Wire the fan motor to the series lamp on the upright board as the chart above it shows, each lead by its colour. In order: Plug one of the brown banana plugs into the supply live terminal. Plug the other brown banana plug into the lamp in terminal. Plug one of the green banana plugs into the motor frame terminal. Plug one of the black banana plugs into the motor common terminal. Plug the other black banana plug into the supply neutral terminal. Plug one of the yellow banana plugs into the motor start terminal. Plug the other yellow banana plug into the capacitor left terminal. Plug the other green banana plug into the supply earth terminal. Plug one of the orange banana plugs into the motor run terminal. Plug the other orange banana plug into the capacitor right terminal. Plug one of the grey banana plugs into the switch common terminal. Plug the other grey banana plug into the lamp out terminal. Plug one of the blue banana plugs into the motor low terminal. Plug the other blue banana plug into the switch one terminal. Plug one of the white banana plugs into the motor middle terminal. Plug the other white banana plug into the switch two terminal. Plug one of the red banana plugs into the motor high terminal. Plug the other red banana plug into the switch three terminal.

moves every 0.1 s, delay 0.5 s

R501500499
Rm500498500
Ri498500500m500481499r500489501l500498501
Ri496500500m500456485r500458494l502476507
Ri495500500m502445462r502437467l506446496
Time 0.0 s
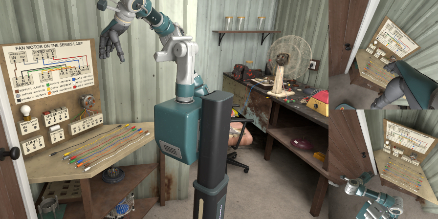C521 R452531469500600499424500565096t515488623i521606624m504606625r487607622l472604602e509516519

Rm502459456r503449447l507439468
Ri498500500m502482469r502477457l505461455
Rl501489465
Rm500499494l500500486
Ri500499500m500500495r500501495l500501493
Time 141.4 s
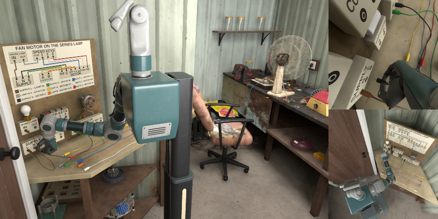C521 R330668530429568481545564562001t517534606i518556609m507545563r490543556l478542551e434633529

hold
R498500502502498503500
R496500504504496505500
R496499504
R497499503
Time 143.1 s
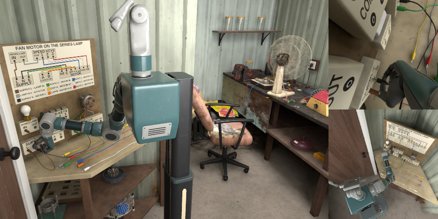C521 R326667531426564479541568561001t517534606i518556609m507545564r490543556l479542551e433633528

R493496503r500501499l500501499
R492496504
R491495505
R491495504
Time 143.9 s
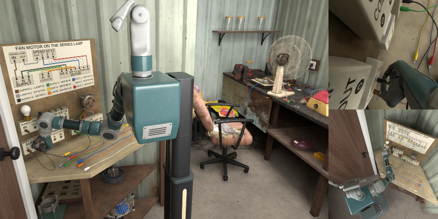C521 R323666533426564479542568561000t515536606i518557609m507545563r490543556l478542551e430632528

Rt503505497i501495495m500500506r500496504l501498505
R500497500t502494502i499506498m500501508r500498508
Rt502492501i499508499m500499509r500499507
Rt502491502i499508500m500498505l500500502
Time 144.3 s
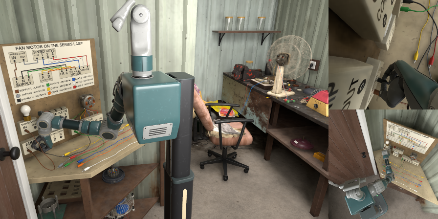C521 R323666533426564479542568560000t515537606i518557609m507545563r490543556l478542551e429632528

Rt500496500i499504500m500499503l500500502
R504498498i500501500r500500502
R514493498503502499500t500501499i500499500l500500502e507501506
R526488497506505498500r500500501
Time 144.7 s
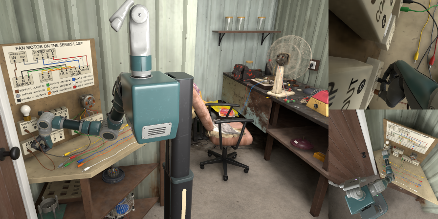C521 R323666533426564480541568561003t517534606i518560607m507545570r490540562l479540555e430632528

R539486492511510496500t500501500e516510494
R547487488515515493500e516519475
R551490493516517492500l501499501e516522464
R552493503516517492500t500497500i500503500e519520463
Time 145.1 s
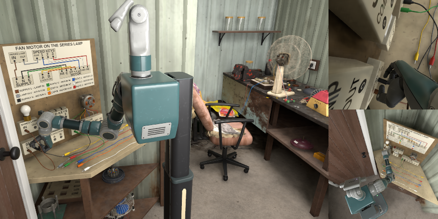C521 R323665533426564480541567561011t517528607i517566608m507543574r490540566l478540558e430632528

R551495516513515493500t499492500i499508500e522517466
R549496526510514493500i499507500e523515467
R547498533507512494500e523510479
R545499536506511494500e523505495
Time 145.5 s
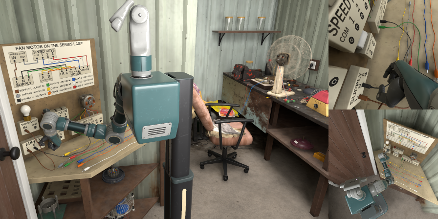C521 R341660531429571504556553564010t518529606i517565608m507543574r490540566l478540559e437637525

R544499539506510495500e521504498
R542499540505510495500
R541499540504509495500
R540498541504508496500
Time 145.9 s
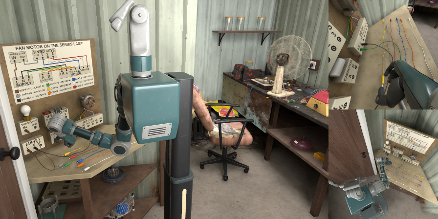C521 R362658540440574530574536558021t517522606i517572608m507543574r490540566l479539560e447644510

R540499542503508496500e521496517
R539499542503508496500e516497510
R538499542502508496500e511499503
R538500541502508496500e511498506
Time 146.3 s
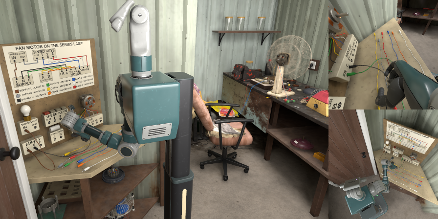C521 R381658558451576543583526549022t517521606i517572608m507543574r490540566l479539560e457646509

R538500542502508497500e512495514
R537499544502508497500e512493518
R537499544502508496500e510492519
R536500544502507495500e508492519
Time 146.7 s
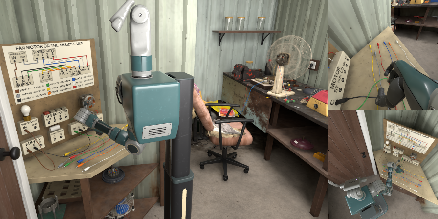C521 R398658577461576551590519540022t517521606i517572608m507543574r490540566l479539560e465645515

R536501543501507496500e506491520
R535501544500508496500e503490523
R533502546499508495500e499488526
R529504545496507495500e494485528
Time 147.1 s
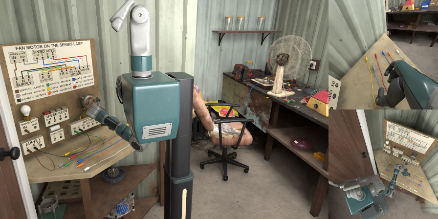C521 R414658596471577557595514529022t517521606i517572608m507543574r490540566l479539560e471644519

R515509538491505494500
R500515529487503494500
R492517517488501496500
R491516508491500498500
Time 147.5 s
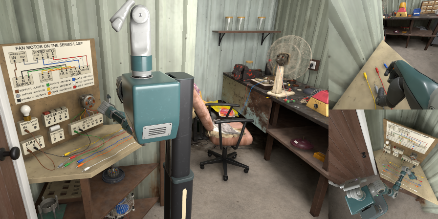C521 R430659617483578560598507518022t517521606i517572608m507543574r490540566l479539560e474640528

R495509501
R498502499499500499500
hold
hold
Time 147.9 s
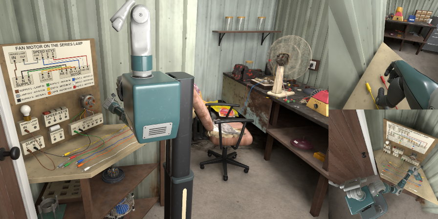C521 R435664632493587549599501512022t517521606i517572608m507543574r490540566l479539560e467633540

hold
hold
hold
R500500499
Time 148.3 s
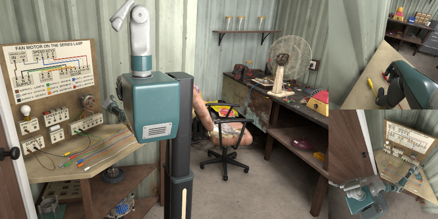C521 R433668633495590544599500512022t517521606i517572608m507543574r490540566l479539560e462631543

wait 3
R499502506
R499506515
R498512522501500501500
R498517524
R499521516
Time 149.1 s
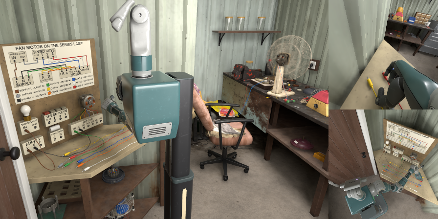C521 R433668633495590544599500511022t517521606i517572608m507543574r490540566l479539560e462631543

R500522505501500500500
R500518499
R500511498
R501505499
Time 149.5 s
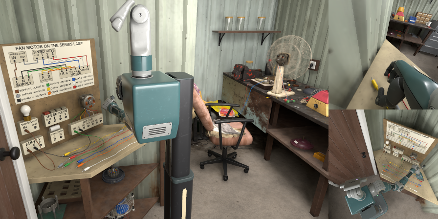C521 R432671639495590544599500511022t517521606i517572608m507543574r490540566l479539560e458628547

hold
hold
Rt500503500i500497500
Rt501505500i501495500
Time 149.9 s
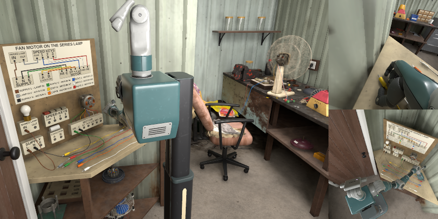C521 R431680644495589545599500511022t517521606i517572608m507543574r490540566l479539560e453625549

hold
Ri500495500
Ri500495500
Rt499502500
Rt499503500i500495500
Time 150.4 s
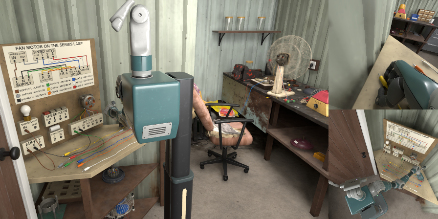C521 R431682644495589545599500511021t517522606i517572607m507543574r490540566l479539560e453625549

Rt500504500i501495500
Rt500504500
Rt500504500i501495500
Rt499504500i500495500
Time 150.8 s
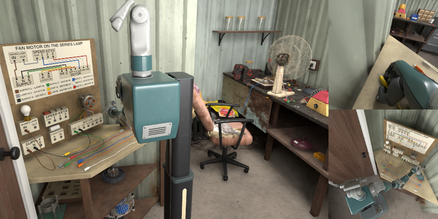C521 R432682644495589545599500511013t518526606i517565607m507543574r490540566l479539560e453625549

Rt500499500i499500500
Rt500503498i500497498m500500499r500500499l500500499
Rt501507496i502494495m500500497r500500497l500500497
Rt501511495i502491494
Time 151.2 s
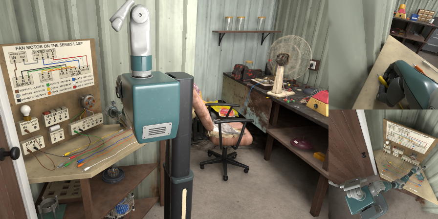C521 R432682644495589545599500511007t518529606i518560608m507543574r490540566l479539560e453625549

Rt500507497i501493496m500500497r500500497l501500497
Rt500503500i500494498m500500497r500500497l501501497
Rt501502501i501495499m500500497
Rt501502500m500500497r500500497l500500498
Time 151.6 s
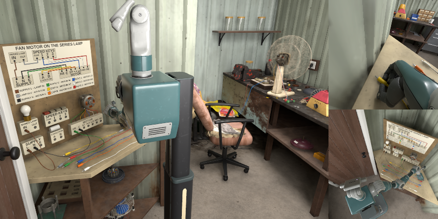C521 R432682644495589545599500511005t518531606i518558607m507544574r490540566l479539559e453625549

Rm500500497r500500497l500500498
R500497498m500500497l500500498
R501486494m500500497r499501497l500501498
R503473488500498501500t500502499m500500497
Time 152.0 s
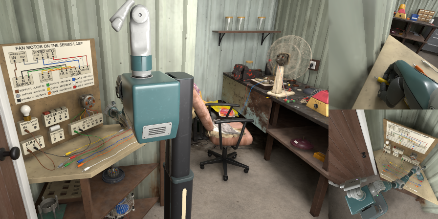C521 R432682644495589545599500511000t517535605i519557607m507544570r490540562l479539556e453625549

R505462479499495502500m500501498l500501499e529512490
R505457471498491503500t501503498i501494496m500501498r500501499l500501499e534512487
R495464462497487503500t501504498i501493496e529513483
R482476454497485504500t501505497r500502499e520514479
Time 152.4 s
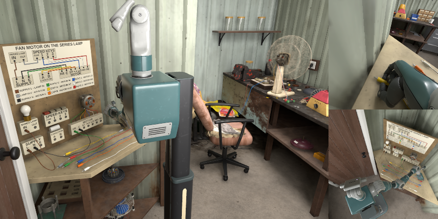C521 R431681644495589545599500511001t518534606i519557608m507544567r491540559l479540553e453625549

R470488451496484505500t500506497i501492495e512514478
R464495451496484505500t501507497i502491495e504512480
R461500452497485505500i502491495e499511482
R460502453497486505500t502508497i502490495e496510484
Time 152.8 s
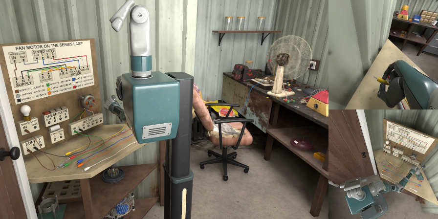C521 R433667635489590543598503519002t518534606i519557608m507545563r490541557l478541551e465630544

R459503455497485505500e493508486
R457503458496485505500e490507487
R454505464496484505500t502507497e487504492
R451508472496482505500t501505498i499493496e485502496
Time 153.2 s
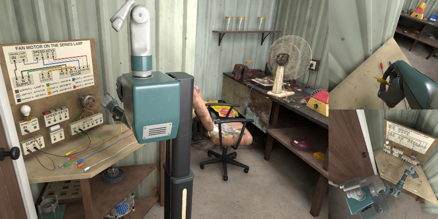C521 R422660615474590534591511540001t517535605i519556608m507545563r490543556l478542551e472636535

R453511491496483505500t502505498e481498505
R459512512497487505500t502506497i500492495e479494513
R468509521498491504500t502507497i501491495
R478504518t502508496i502490494
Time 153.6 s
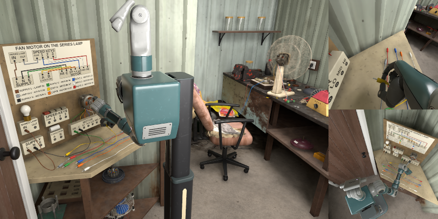C521 R403661595462589523579519558001t517535606i521556608m507545563r490543556l478542551e470640528

R488500510500499501500
Rt502507497i502491495
Rt501504499i500494496
Rt501503500i500495497
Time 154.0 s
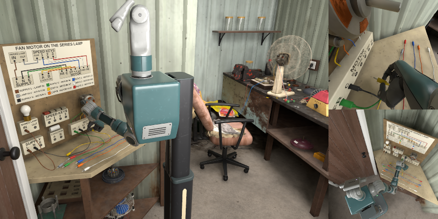C521 R383666590452587508562528573001t518534606i519556608m507545563r490543556l478542551e462640529

Rt501503499i500495497
Rm500500501
R501500500l500500501
hold
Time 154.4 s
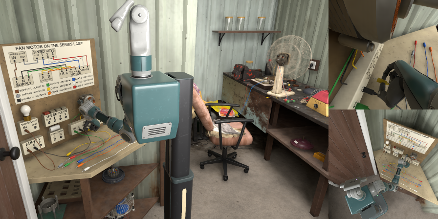C521 R376667595450587505559529576001t518534606i520556608m507545563r490543556l478542551e456638532

hold
R500499501500496500500
R498498503501492501500
R497498504501491501500
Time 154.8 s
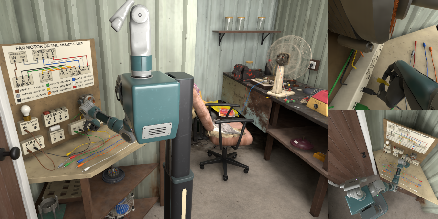C521 R376667595450586505559529576002t518534607i519556608m507545563r490543556l478542551e457638532

R496498504501491501500
R496499503
R497500502
R497500501
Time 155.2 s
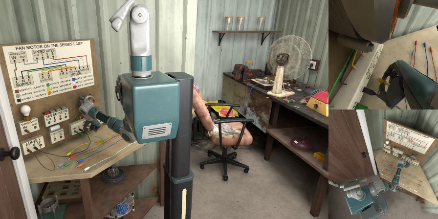C521 R376667595450587504557529577002t518534607i519556608m507545564r490543556l478542552e457638532

R498499501
hold
hold
hold
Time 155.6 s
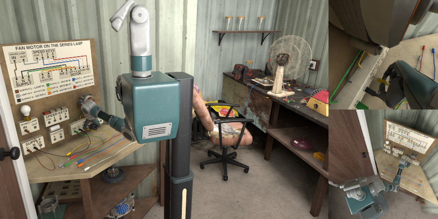C521 R374667597449586499547529583002t518534607i519556608m507545564r490543556l478542552e458636535

hold
R499499500t501507497i501492495m500500501r500500501
R498499501t502511494i503488492
R496499502t502512494m499500500
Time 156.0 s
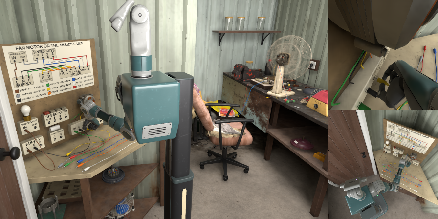C521 R373667598449586499547529583002t518534607i519556608m507545564r490543556l478542552e457636535

R495499502t502514493i503485490m500500499r500500499
R494498501t503516492i504483488l500500499
R493498501t504519490i505481486
R492498501t504521488i505479483
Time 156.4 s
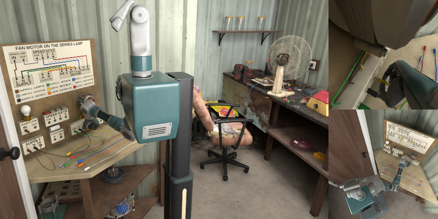C521 R373667598449586499547529583002t518534606i519556608m507545564r490543556l478542552e457636535

R491497501t505523486i506477481
R491496502t504524485i506476480
R491496502
R491496502i506476479
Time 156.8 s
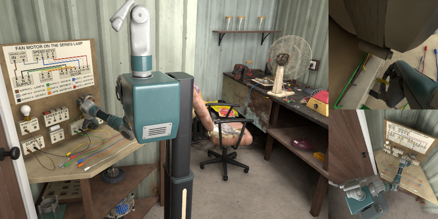C521 R372667599449586499548529583000t517535605i519556608m507545563r490543556l478542552e455636536

Rt504524484i506476481
hold
hold
R496497500t502513493i503486491
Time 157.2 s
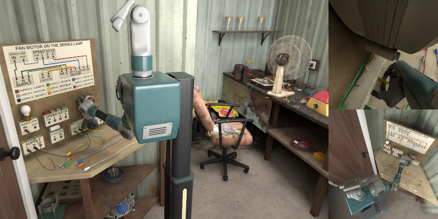C521 R371667600449586499548529583000t517536605i518556608m507545563r490543556l478542551e453635536

R500497499t501500500i500499500
Rt500499500i500501500
R499498498t500498500
R499499498500499500500t500497500i500501499
Rt500497500i500501499e501498504
